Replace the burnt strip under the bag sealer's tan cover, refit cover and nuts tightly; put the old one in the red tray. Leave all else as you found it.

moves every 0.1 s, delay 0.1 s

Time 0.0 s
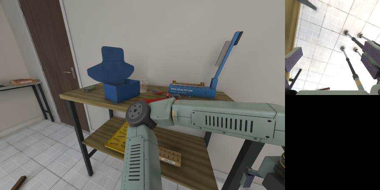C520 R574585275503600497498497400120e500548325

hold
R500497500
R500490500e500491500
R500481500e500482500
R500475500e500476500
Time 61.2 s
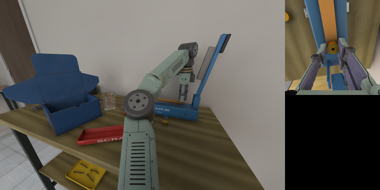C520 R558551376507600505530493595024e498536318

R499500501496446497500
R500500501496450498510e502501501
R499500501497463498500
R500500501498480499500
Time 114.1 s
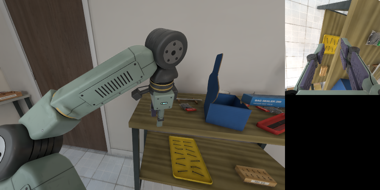C520 R515551328506593535491465593035e439543289

B533480500
B544474500
B551470500
B555468500
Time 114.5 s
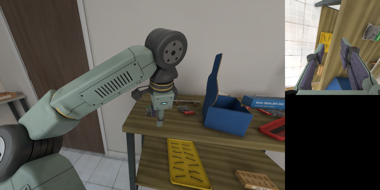C520 R515551328506593535491465593035e440543291

B556467500
B555467500
B552469499
B545473499
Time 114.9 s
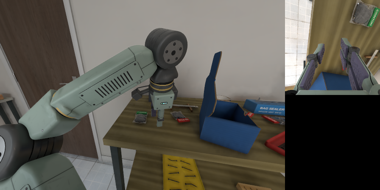C520 R515551328506593535491465593035e438543288

B535479500
B524486500
B512493500
hold
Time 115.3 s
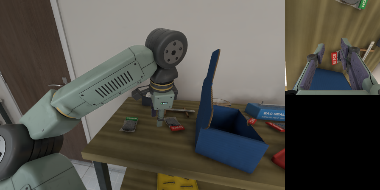C520 R515551328505594535491466593035e438543288

hold
hold
hold
hold
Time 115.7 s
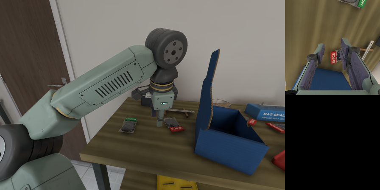C520 R515551328505593535491465593035e438543288

hold
R504501510501501500500e502494497
R508502522501503500500e505489496
R512502535501504501500
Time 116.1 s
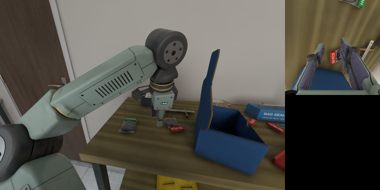C520 R516551329506593536492465593035e438542288

R515502543502505501500
R517503549501506501500e521500526
R518503550500506502500e525505533
R518503550497506502500e530504534
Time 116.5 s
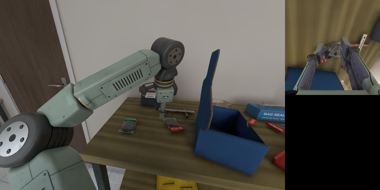C520 R522552345507593536499464593035e444539293

R518503550495506503500e535500532
R517502549492505503500e542497530
R518501549489506504500e552497532
R517502546487506504500e559499531
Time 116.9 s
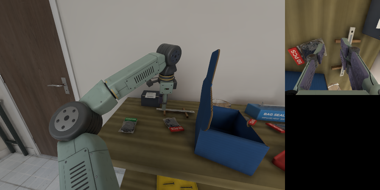C520 R530553368505597525509475596035e465539311

R516503543486506504500
R513506534488505504500e559499519
R509508523491504503500e546494509
R504505511495502502500e525493501
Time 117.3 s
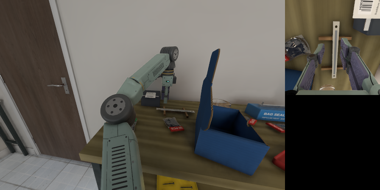C520 R536555384501600505518494598035e489539319

R501501505
hold
hold
R507504498
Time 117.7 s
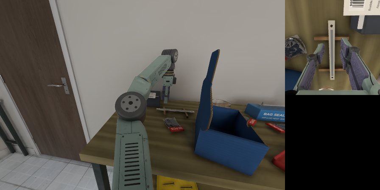C520 R536556386500600502519498598035e492538319

R515510497
R523515496499499500500
R528518495498499500500
R528519495
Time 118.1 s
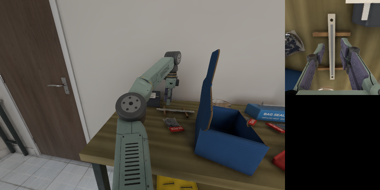C520 R543561385500600502518498598035e494540320

R523518495499500500500
R515516497
R508514499
R502513500
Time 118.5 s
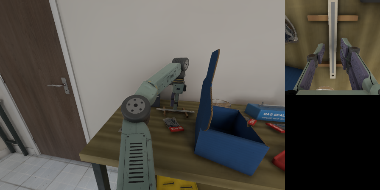C520 R551567383500600500518500598035e495542322

R500512500
R500508500
hold
hold
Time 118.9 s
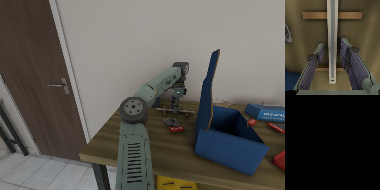C520 R552572383500600500518500598035e493544323

R500500500500500500476
R500500500
hold
hold
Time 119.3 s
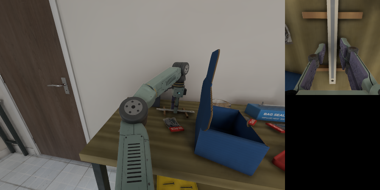C520 R552572383500600500518500598024e493544323

hold
hold
hold
hold
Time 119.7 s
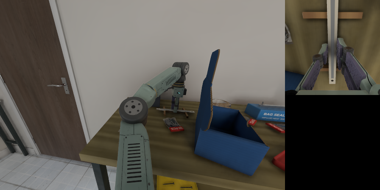C520 R552572383500600500518500598018e493544323

R500500500500500500504
hold
hold
hold
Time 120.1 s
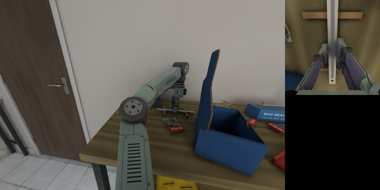C520 R552572383500600500518500598018e493544323

hold
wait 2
R497494499
R492487498501500500500
R479482495505499498500
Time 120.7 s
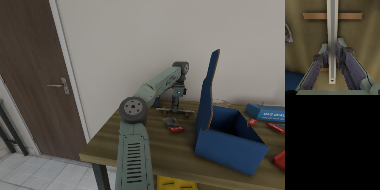C520 R551569382500600501518499598018e493543322

R467482489507499497500
R460483479508500498500
R461485468508501499500e442492472
R466488460508500500500e445502475
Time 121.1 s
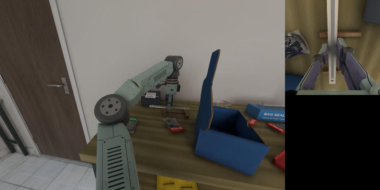C520 R536563374503599513518487598018e471538313

R469490456506500500500e451506476
R470492454506500500500e456503472
R471492453505500501500e460501469
R472492453505500501500
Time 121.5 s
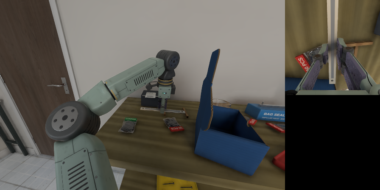C520 R525559358503597523517477596018e456539304

R472492454505500501500
R472493454506499501500
R472492455506499501500e470509467
R476493461504500500500
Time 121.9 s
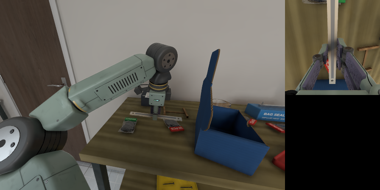C520 R513556339502595532517468593018e441540290

R481495470502500500500
R489498483501500500500
R497499494
hold
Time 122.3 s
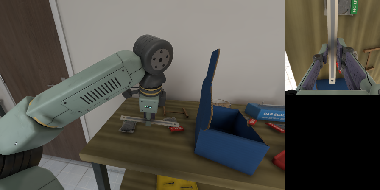C520 R506554329502593537517464592018e433544280

hold
hold
Re501506510
Re502510516
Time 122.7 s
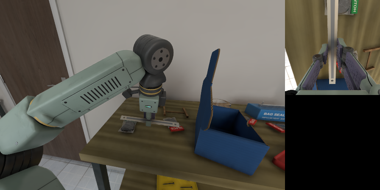C520 R507554328502593536517464592018e433544282

hold
hold
hold
B497500500
B489500500
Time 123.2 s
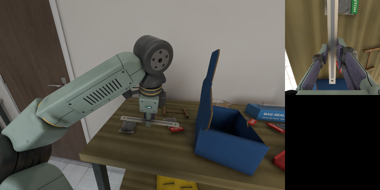C520 R507554329502593536517464592018e433546284

B476500500
B461500500
B449500499
B441500499
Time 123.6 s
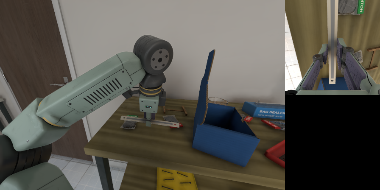C520 R507554328502593536517465592018e433546281

B437500499
B436500500
B439500499
B448500499
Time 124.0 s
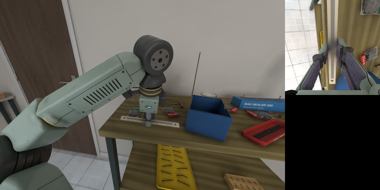C520 R507554329502593536517464592018e433546282

R500502503 B457500499
B471500500
B485500500
B497499500
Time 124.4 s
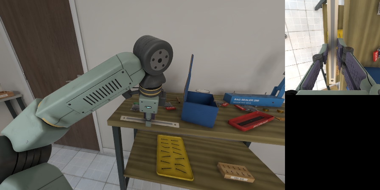C520 R507554329502593536517464592018e433547285

B501496500
B501492501
B500487501
B499483501
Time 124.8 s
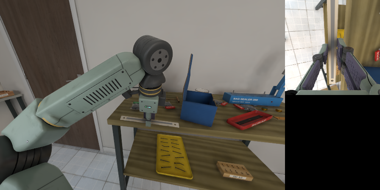C520 R507554329502593536517464592018e433546284

B499479500
B499475501
B499471501
B499468501
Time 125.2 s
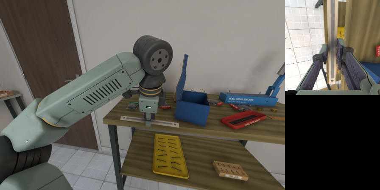C520 R507554329502593536517464592018e433547284

B499465501
B499462502
B499461502
B499458502
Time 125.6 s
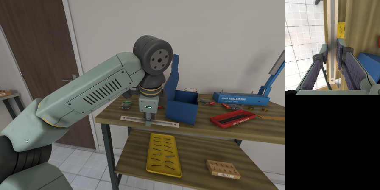C520 R507554329502593536517464592018e433546284

B500457501
B500455502
B499454502
B499453502
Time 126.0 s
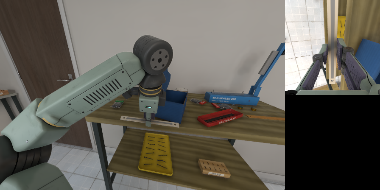C520 R507554329502593536517464592018e435546284

B499453501
B499453502
B499455502
B499455502
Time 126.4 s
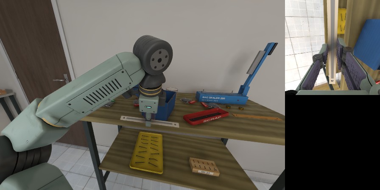C520 R507554329502593536517464592018e433546284

B499457501
B499458501
B499460502
B499463502
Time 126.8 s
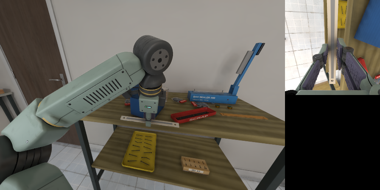C520 R507554329502593536517464592018e435546284

B500466501
B500469501
B500472501
B499476501
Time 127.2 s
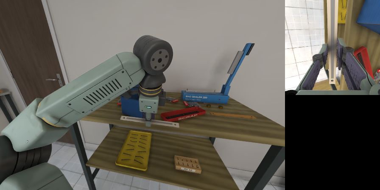C520 R507554329502593536517464592018e433546284

B499479501
B499483501
B500487501
B500492500
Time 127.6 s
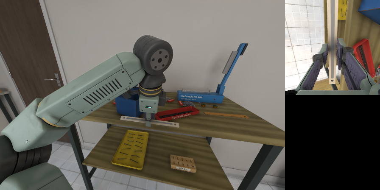C520 R507554329502593536517464592018e433546284

hold
B501498500
B503495501
B505490502
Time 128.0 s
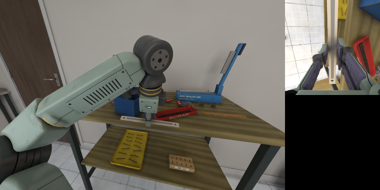C520 R507554329502593536517464592018e434547285

B508486503
B510482504
B513477505
B515473505
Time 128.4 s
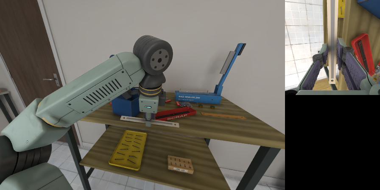C520 R507554329502593536517464592018e434547285

B517469506
B519466507
B520463508
B522461508
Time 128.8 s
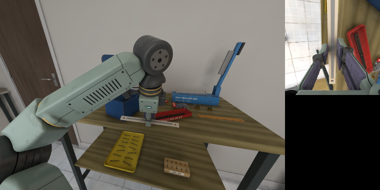C520 R507554329502593536517464592018e435547285

B523458509
B525456509
B525455509
B526455509
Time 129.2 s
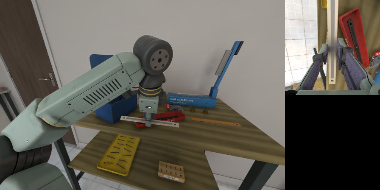C520 R507554329502593536517464592018e435547285

B525455509
B526453510
B526454510
B525456509
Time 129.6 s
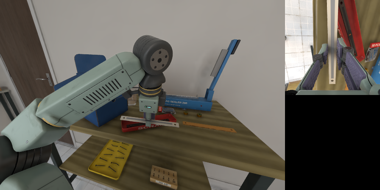C520 R506554329502593536517464592018e435546285

B525456509
B523459508
B522461508
B520464508
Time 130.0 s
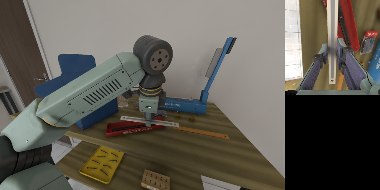C520 R507554329502593536517464592018e435546285

B518467507
B517469506
B515472505
B513477505
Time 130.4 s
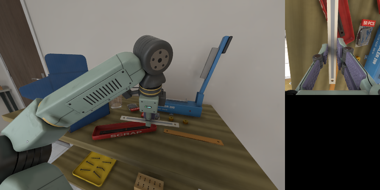C520 R507554329502593536517464592018e434546285

B511482504
B508486503
B505490502
B503494501
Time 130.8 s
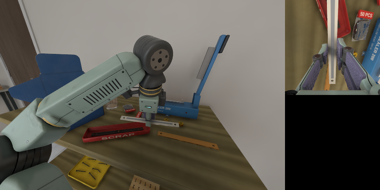C520 R507554329502593536517464592018e433546284

hold
hold
hold
hold
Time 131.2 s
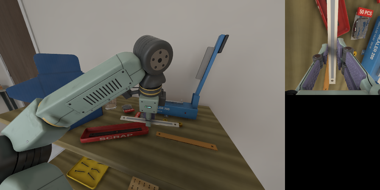C520 R507554329502593536517464592018e433546284

hold
hold
R502498511498501500500e504492498
R504495523497502501500e510484499
R506492537495504501500e518483511
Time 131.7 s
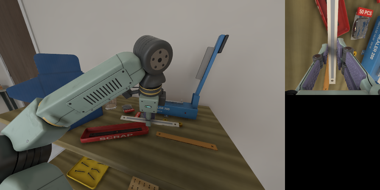C520 R507554330502594535518465592018e434545284

R509489546494505501500e525487524
R509489551493506501500
R509488554493506501500
R509488553494506500500
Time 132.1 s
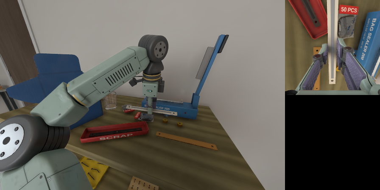C520 R510550347503597525524475594018e444539292

R509488550494505500500
R508491542495504500500
R506493532496504500500
R503496518
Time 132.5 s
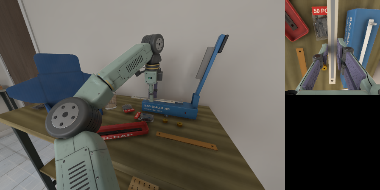C520 R514545367504599515531485594018e460536304

hold
hold
hold
R507501505
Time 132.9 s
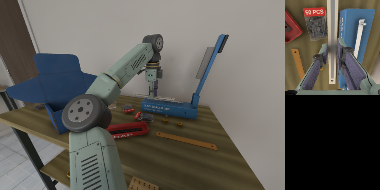C520 R514544372505599514533486593018e464535307

R514502511
R519503514
R519503514
R519503514
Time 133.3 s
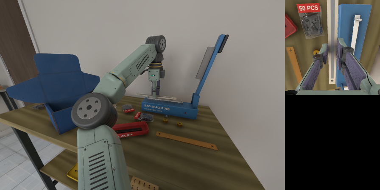C520 R519545375505599513533486593018e469535310

R519503514
R519503514
R519503514
R519503514500500500500
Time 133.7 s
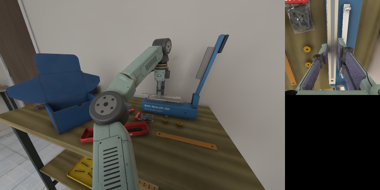C520 R527546381505599513533486593018e478535314

R518503514
R514506511499500500500
R508509507498500501500
R503512504496500501500
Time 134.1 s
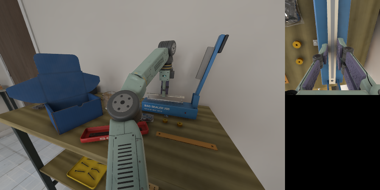C520 R534548387504599512533487593018e488536317

R501514502496500501500
R501515501496500502500e503502502
R500513500496500502510e504500501
R500507500497500501506e504499500
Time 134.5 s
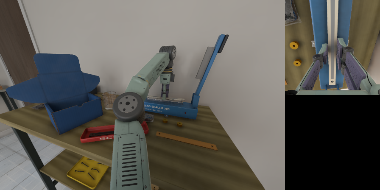C520 R535554388502600506533494594018e491538319

hold
R500500500
hold
hold
